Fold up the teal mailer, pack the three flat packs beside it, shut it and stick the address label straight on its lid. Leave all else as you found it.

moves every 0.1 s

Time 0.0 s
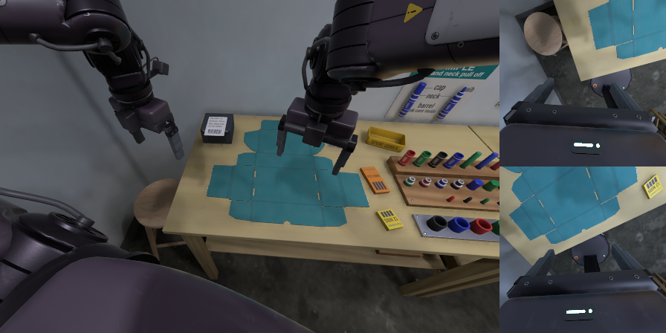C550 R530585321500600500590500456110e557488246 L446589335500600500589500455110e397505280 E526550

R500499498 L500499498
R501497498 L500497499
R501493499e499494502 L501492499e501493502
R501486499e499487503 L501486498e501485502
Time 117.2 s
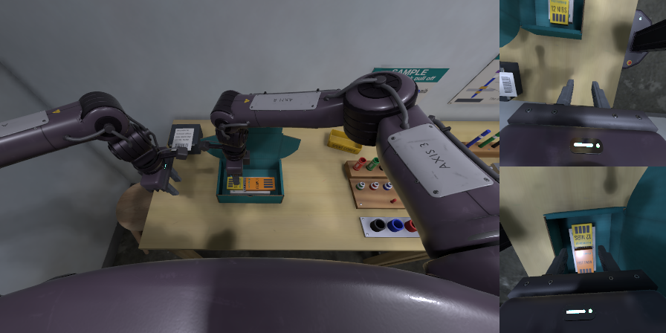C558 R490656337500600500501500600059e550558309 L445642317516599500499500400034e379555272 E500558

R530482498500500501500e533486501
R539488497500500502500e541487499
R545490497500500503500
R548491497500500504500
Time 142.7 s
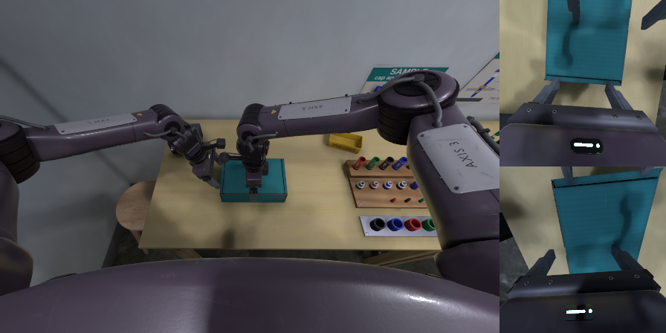C558 R502662329500600498500502600110e564558310 L473663340537593500499500400089e399566295 E500558

R501504493496500500500
hold
hold
hold
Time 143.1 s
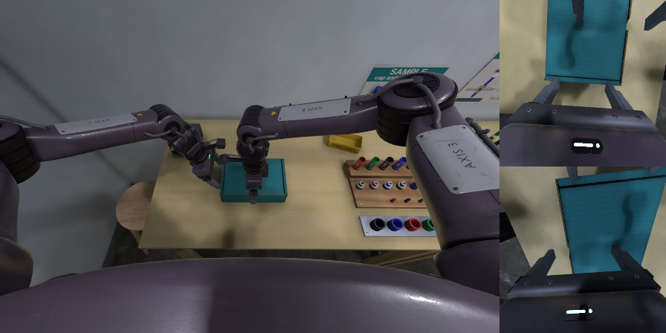C558 R503663328500600497500503600110e564558310 L473663340537593500499500400089e399566295 E500558

R502486497 L498504495
R502470497 L498489495
R506463502 L498473498505498505500
R510465503500500500460 L497461502511497507460e490478496
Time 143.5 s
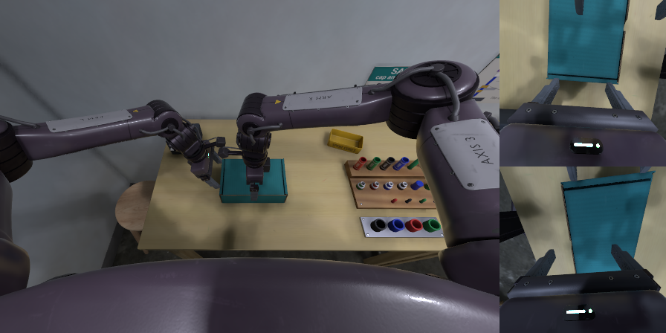C558 R504652326500600494500506600110e567552307 L472658338533594502500503400090e397563291 E500558

R517472508501500503460 L493463503513497507460
R524481514501500506460 L487469507512498507460
R532490522501501508500 L481478513511498507500
R538495528502501509460e539495487 L476484517511497507460
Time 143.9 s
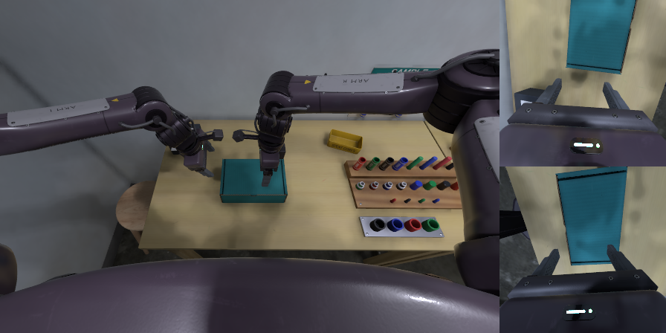C558 R513644334492600496500504600086e580548305 L466645343523595521502522402073e391556289 E500558

R541497529502501510460 L470491519512497507472
R540496527502501510460 L464496520513497507500
R533497521502501508460 L461499520514497508500
R524497517502500506460 L460499522514497508500
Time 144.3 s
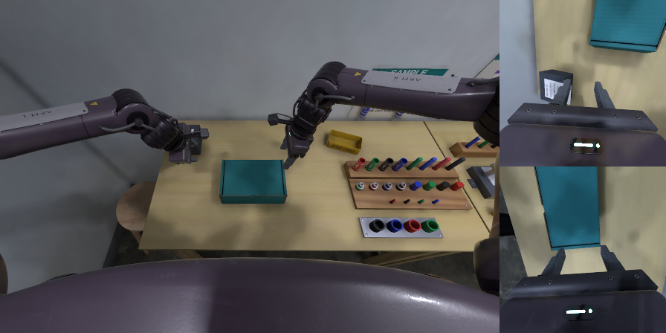C558 R528644344480598499501501600069e595548297 L453643350513592538504538407045e385555282 E500558

R513499509501500503460 L460500522514497508500
R504500502501500500460 L461500522514497508500
L468500518510498505500
R500500499500500500500 L477499512506499503500
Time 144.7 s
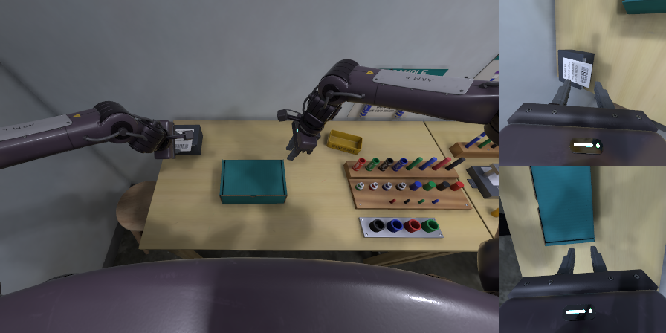C558 R533643348476597501501500600030e598548296 L435643361500582557502557418045e381556276 E500558

L488499505
hold
R501500498
hold
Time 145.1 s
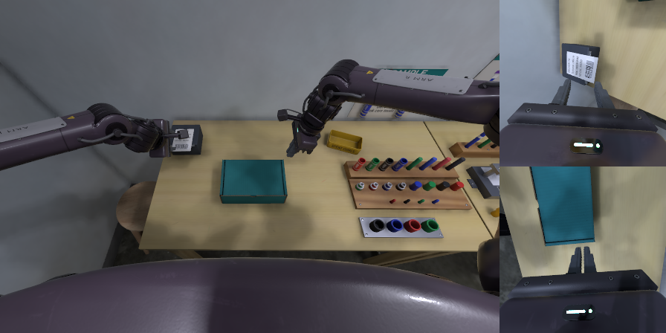C558 R533643348476597500501500600005e597548296 L432643363499581559501559419045e380556275 E500558

hold
hold
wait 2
R501499497
L501499499
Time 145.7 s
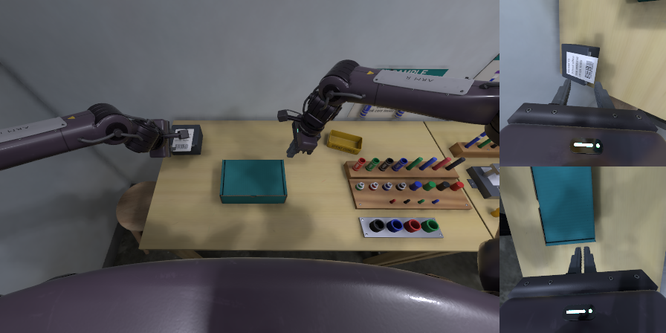C558 R533643348476597500501500600005e598548296 L432643363499581559501559419045e380556275 E500558

hold
R500499499 L501499499
hold
L501500499
L501508502
L501518506
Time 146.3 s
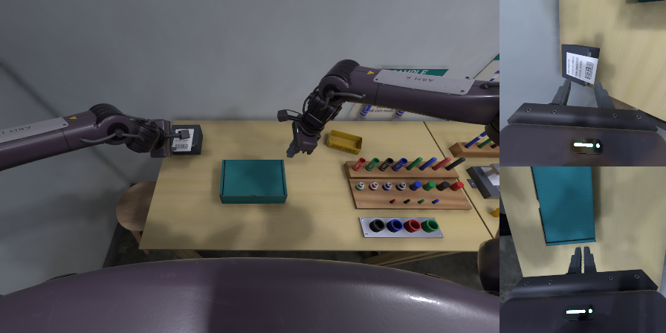C558 R533643348476597500501500600005e598548296 L432644364499581559501559419045e380557276 E500558

L501525509
L501527511
L500527511
L500527510
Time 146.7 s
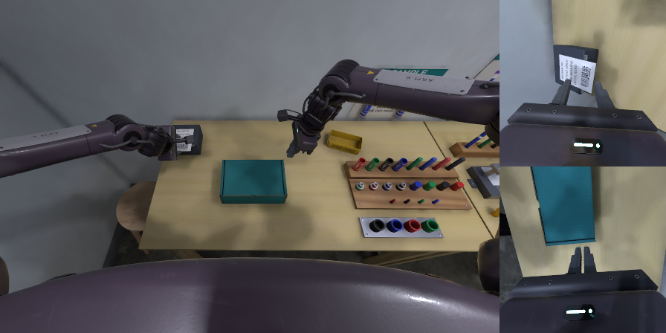C558 R533643348476597500501500600005e598548296 L433655368499581558501559419045e385562281 E500558

L501524507
L501518505500501500489
L501506504
L500495502500500500475e503498504
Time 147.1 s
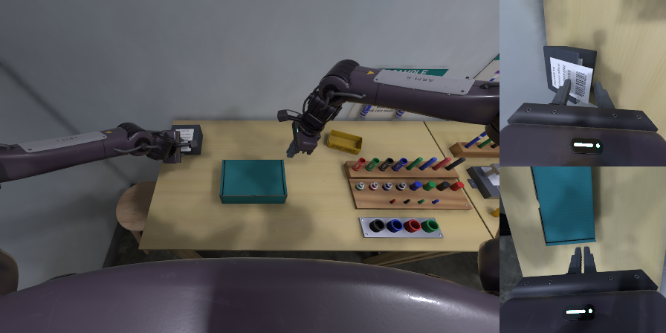C558 R533643348476597500501500600005e598548296 L433664371499581558501558419043e388566284 E500558

L500490501e501494503
L500490501501500500480
L500491503
L500494505500500500492
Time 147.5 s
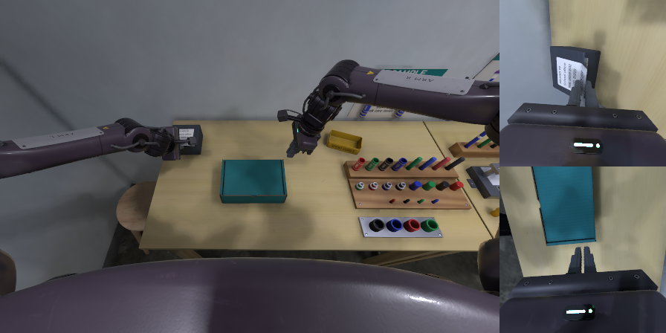C558 R533643348476597500501500600005e598549297 L433660373499581559501559419008e388564284 E500558

L500496503
L500497499
hold
hold
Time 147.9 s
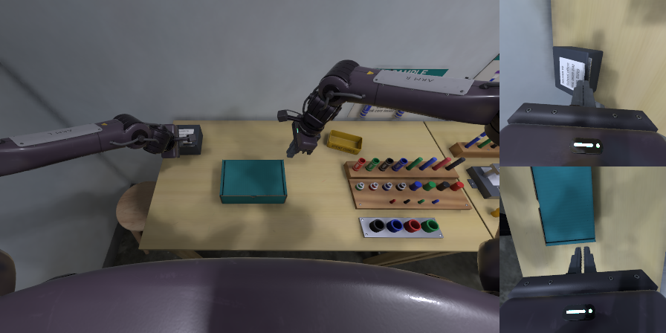C558 R533643348476597500501500600005e598548296 L433659373499581558501558419000e388563284 E500558

hold
hold
hold
hold
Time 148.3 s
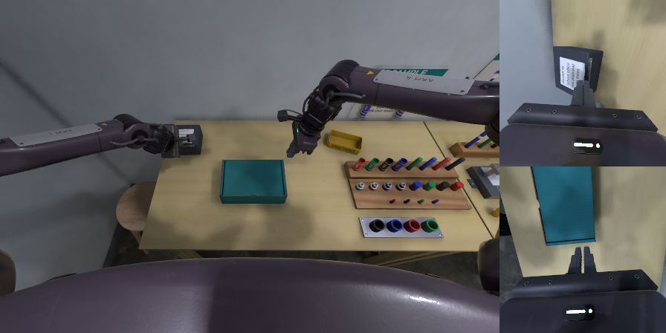C558 R533643348476597500501500600005e598548296 L433659373499581558501558419000e388563284 E500558

hold
L500498499
L501490496
L501479492
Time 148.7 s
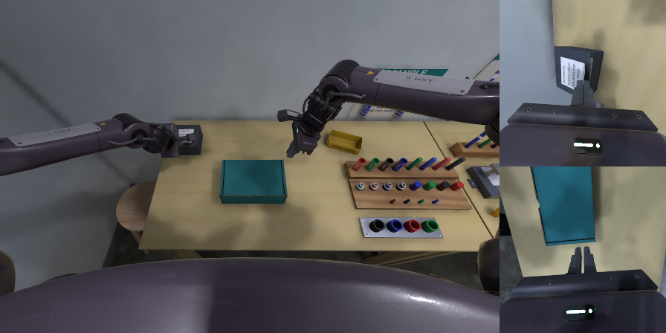C558 R533643347476597500501500600005e598548296 L433657373499581559501559419000e387562283 E500558

L501467486
L500456483
L501453481e488481487
L504456482
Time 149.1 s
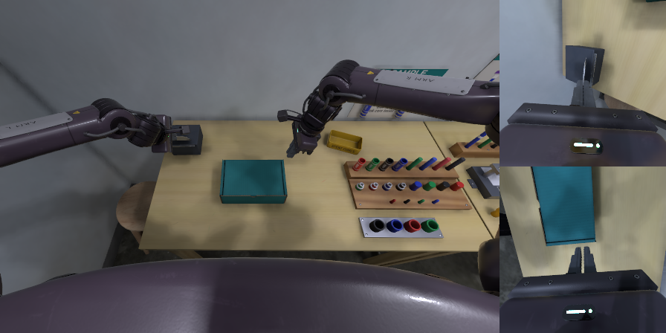C558 R533643348476597500501500600005e598548296 L433640366499581559501559419000e381555277 E500558

L512466483
L520475484
L531485485
L541493485
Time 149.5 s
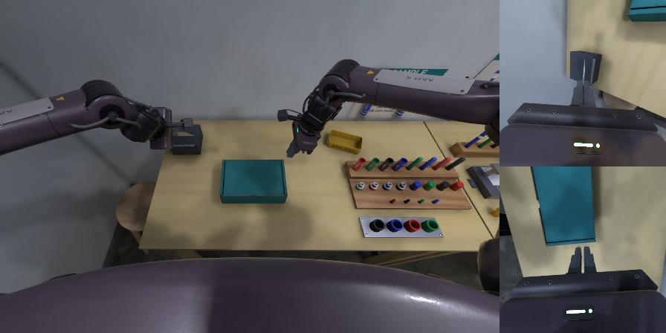C558 R533643348476597500501500600005e598548296 L441629360500581559501559419000e381552277 E500558

L549498484e524501532
L552500484e530502536
L553501484500501500500e534502536
L553501484e540503535
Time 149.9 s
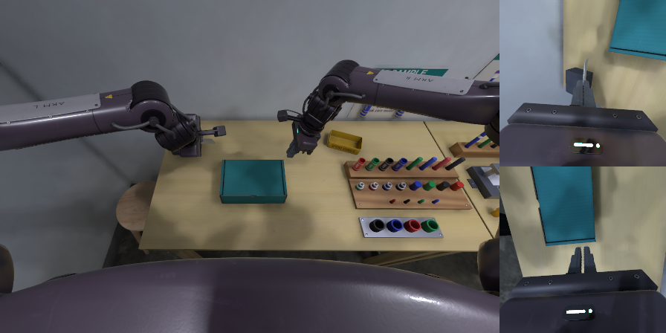C558 R533643348476597500501500600005e597548296 L463629353500581559500559419000e393553291 E500558

L552500484
L552501484e549502531
L553502483e556488529
Re498501502 L551502484500501500500e560476525
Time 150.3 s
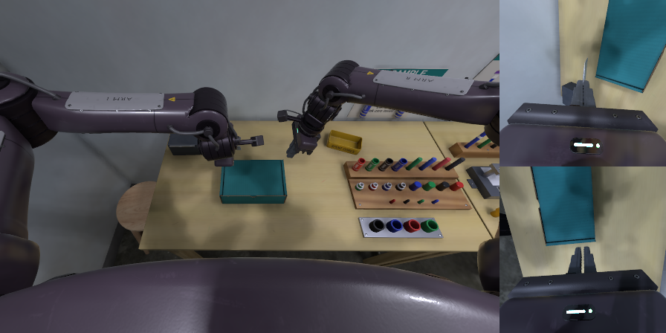C558 R533644348476597500501500600005e597549296 L486631346500581559500559419000e415553304 E500558

L544506486e555478516
L535512488e547487509
L523516492e533496505
L511521495e518508503
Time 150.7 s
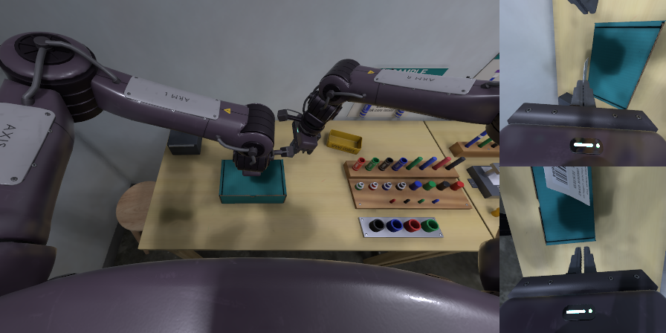C558 R533643348476597500501500600005e597548296 L501635341500581559499559419000e435545309 E500558

L503515497
hold
hold
hold
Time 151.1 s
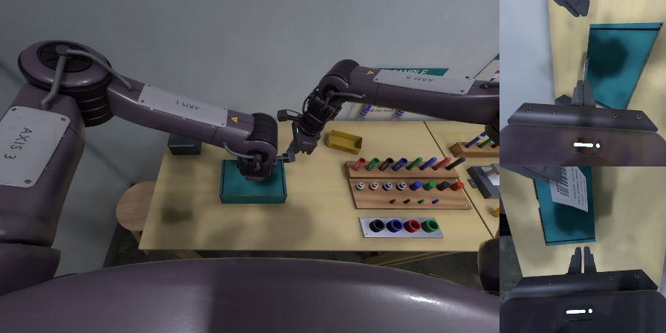C558 R533643348476597500501500600005e597548296 L503639341501581559499559419000e438547310 E500558

hold
hold
L498500499
L497499499
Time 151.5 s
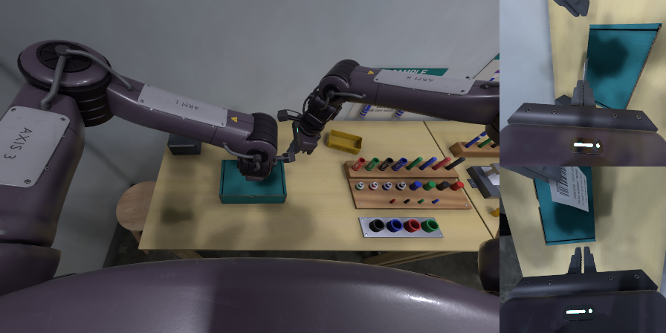C558 R533643348476597500501500600005e597548296 L503639341501581558499558419000e437547310 E500558

hold
L499499499
hold
hold
L499507498
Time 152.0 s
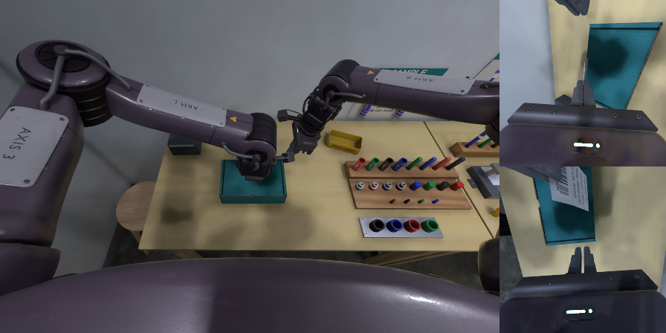C558 R533643348476597500501500600005e597548296 L502639341501581558499558419000e437547310 E500558

L498515497501499500500
L498516492502499500500
R497500499 L499513487502500500500
R484503499 L500513485503500500500
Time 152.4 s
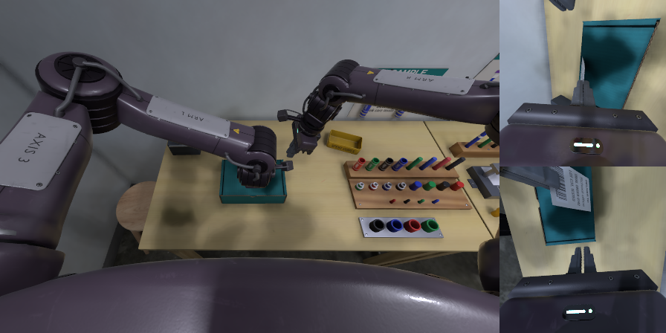C558 R533643348476597500501500600005e597548296 L502645338500580560500560420000e439552310 E500558

R468506499 L499514485505500500500
R457509500 L499515486506500500500
R452512501 L498516487506500500500
R455518500 L499516488505500500500e513512499
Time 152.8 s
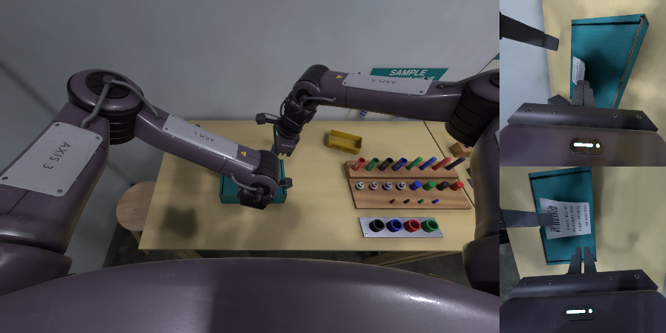C558 R518646348476597500501500600005e585552303 L502651333500576565500565424000e444558309 E500558

R463523499 L499516490504500500500
R473527498 L500514493504500500500
R481528498 L500512495505500500500
R490523499 L500507496504500500500
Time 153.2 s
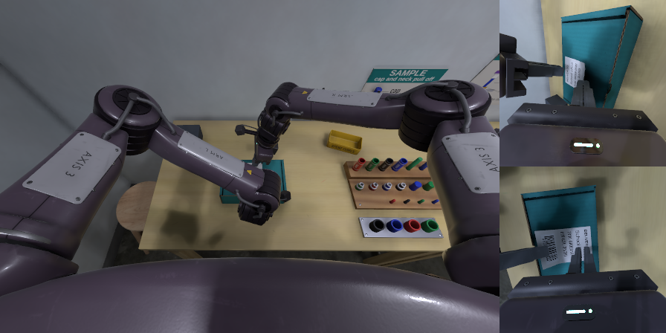C558 R504658348476597500501500600005e573560306 L502658330500571570500570429000e449564308 E500558

R497517499
R500512499e493505501
R500510498 L500499499500500500512
R500510498
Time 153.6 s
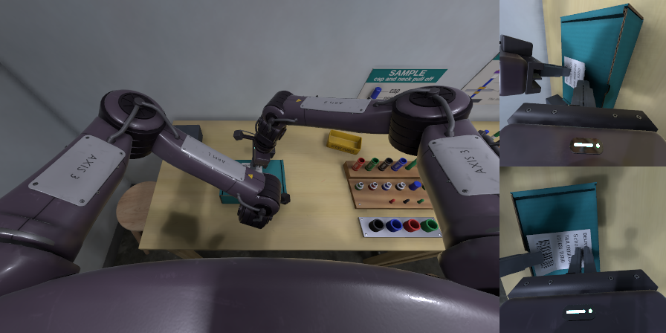C558 R502664349476597501501499600005e571562307 L502660330500569572500572431000e449565309 E500558

hold
hold
L500499499
hold
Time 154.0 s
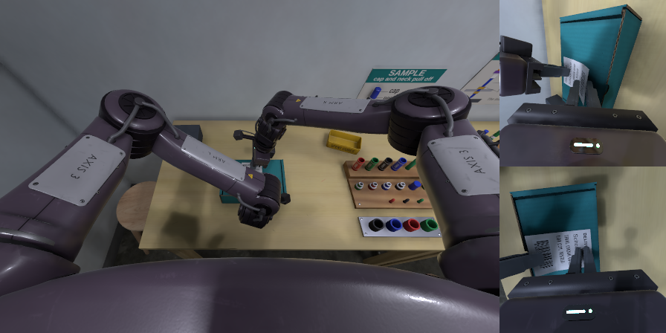C558 R502664350476597501501499600005e571562308 L502660330500569572500572431012e449565309 E500558

L499498499
L499494494
R500508498 L499490487
R500503498 L498484482496501499500e497492502
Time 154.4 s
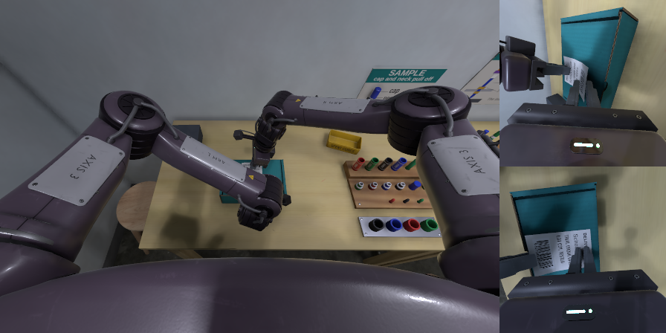C558 R502664350476597501501499600005e571562307 L502657327500569572500572431012e449566309 E500558

R500496496 L496481480492501498500e495475506
R500491488 L487482484491501497500e481470505
R499488480 L477485488491501497528
R499495477 L466489493489502497500
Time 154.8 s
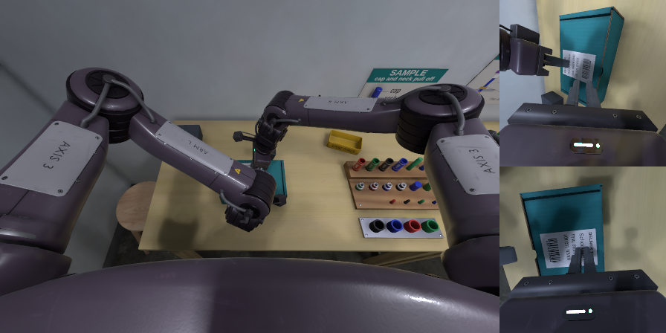C558 R502661344476597500501500600005e574561305 L496650320504578562501562422012e440556309 E500558

R499504478 L456493499487503496500
R499513486 L451494502486503496500e417469476
R499516495 L450494503485503495500e422471465
R500511499 L451493502486503495500e425486455
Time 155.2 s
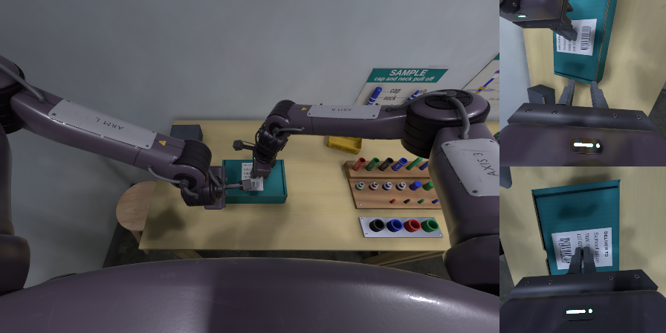C558 R502664339476597501501500600004e577563305 L477647321511589545500545411037e407543301 E500558

L452493503488503496500e430506446
L450494505492501498500e444513447
R500508499 L450494507497500499500e457511450
R501502498 L460495505500500500500e470510456
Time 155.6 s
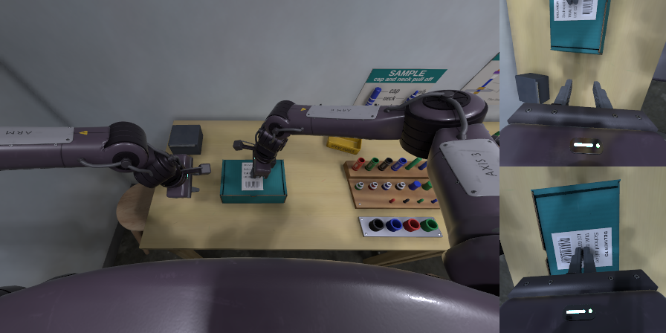C558 R503664340476597501501499600004e577563306 L456644324516593534500534406040e381546278 E500558

R500495497 L471496503
R500490490 L485497501
R501488481 L496497500
R502495477 L501498498
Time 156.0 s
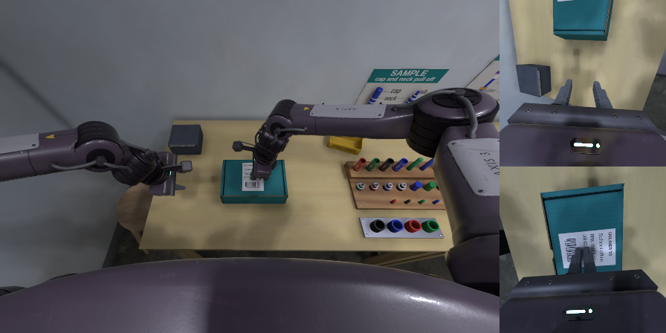C558 R503661335476597500501500600005e580561304 L448643324516593534500534406040e376547268 E500558

R502504478
R501513487e498505500
R500517495
R500511499
